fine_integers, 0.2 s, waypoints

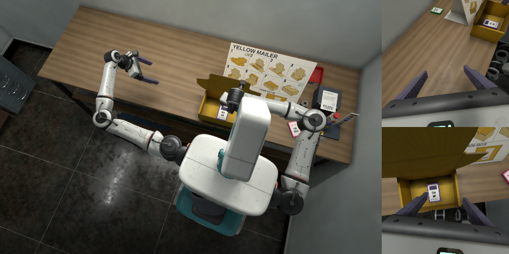R 393 78 932, 23 -2 -97, -15 -99 -1, 113. L 425 562 931, 41 -42 -81, -72 -70 0, 118. Base. Camera -116 37 2035, 29 17 -94, 42 -91 -4
39282,7827,93165,31034,-2405,3718,11296,42472,56237,93056,25611,-10813,8316,11820,0,0,0

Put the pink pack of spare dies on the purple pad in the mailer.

40549,-1376,93474,30442,-5804,3069,11291,42460,56173,93013,25585,-10925,8267,11820,-1,0,11
